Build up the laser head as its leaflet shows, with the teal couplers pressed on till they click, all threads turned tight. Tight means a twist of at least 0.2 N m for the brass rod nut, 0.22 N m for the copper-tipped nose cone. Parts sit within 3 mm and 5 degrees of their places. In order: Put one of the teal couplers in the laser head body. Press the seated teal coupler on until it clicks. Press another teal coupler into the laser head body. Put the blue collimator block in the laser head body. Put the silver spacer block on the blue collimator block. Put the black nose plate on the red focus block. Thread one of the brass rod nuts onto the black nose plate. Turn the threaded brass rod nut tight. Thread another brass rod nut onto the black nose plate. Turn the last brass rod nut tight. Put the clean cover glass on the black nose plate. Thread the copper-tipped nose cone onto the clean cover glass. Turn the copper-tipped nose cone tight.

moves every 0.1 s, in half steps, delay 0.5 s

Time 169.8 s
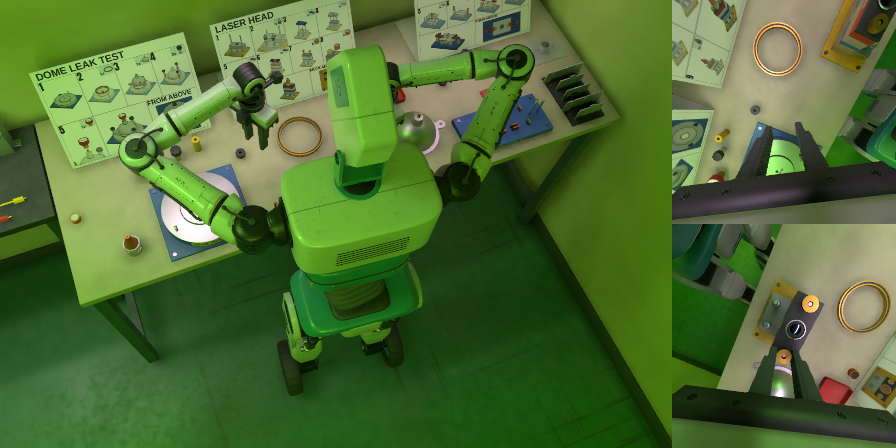C565 R546881489500600500450500586030e620798489 L464871478500600500580500440039e405817433

R500500500501420499500
R500500500501402499500e500508503
R499500499500394500500
R500500500500392500500
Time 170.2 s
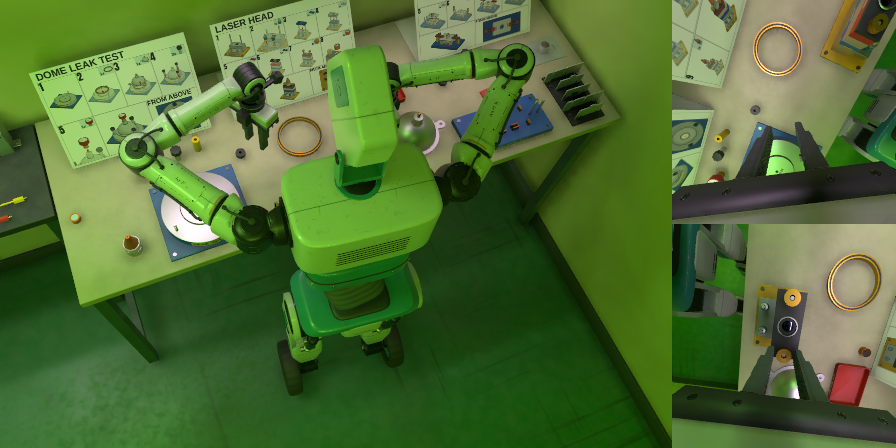C565 R546881490500600500457500590035e620798489 L464871478500600500580500440039e405817433

R500500500500392500500e503512503
R500500500500392500500
R500500500500392500500
R500502500500394500500e501508501
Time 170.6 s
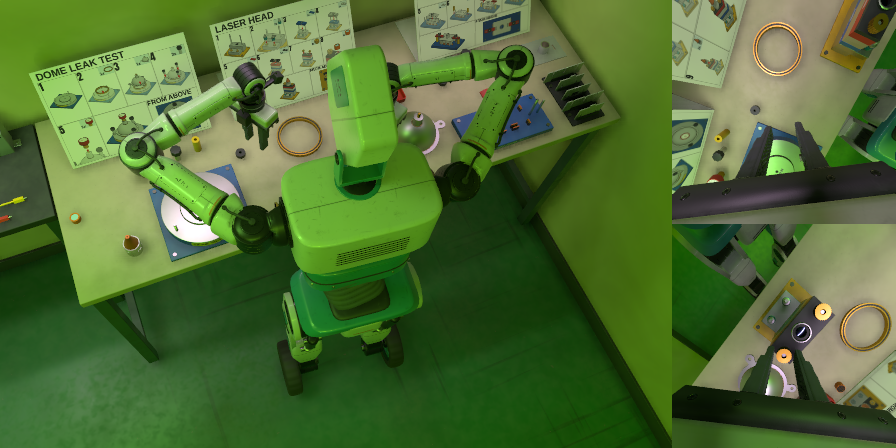C565 R546881489500600500409500542035e620800489 L464871478500600500580500440039e405817433

R499500501500394500500
R500500500500392500500
R500500500500392500500
R500500500500392500500e501506501
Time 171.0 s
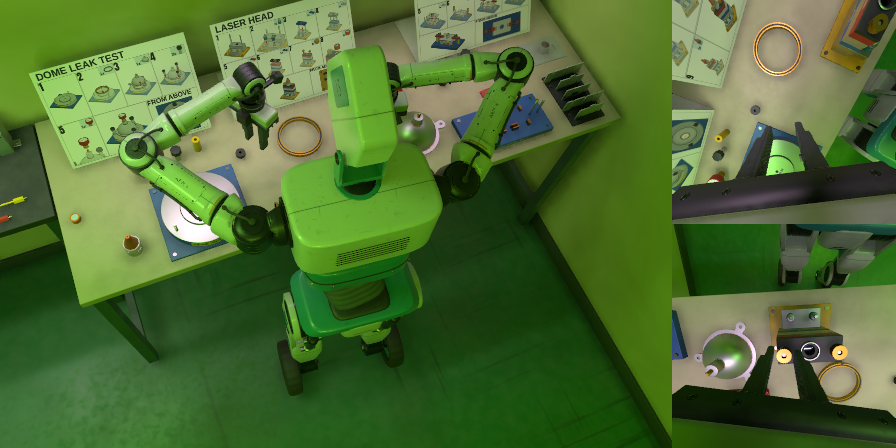C565 R546881489500600500412500453035e621803490 L464871478500600500580500440039e405817433

R500500500500392500500
R500500500500394500500
R500500500500394500500
R500500500500392500500e499506501
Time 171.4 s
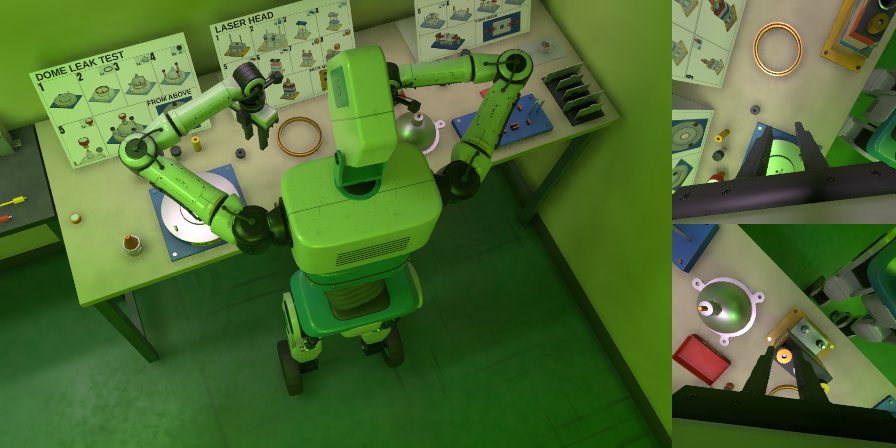C565 R546881490500600500463500407035e621805491 L464871478500600500580500440039e405817433

R500500500500392500500
R500500500500392500500
R500500500500392500500
R500500500500392500500e499504501
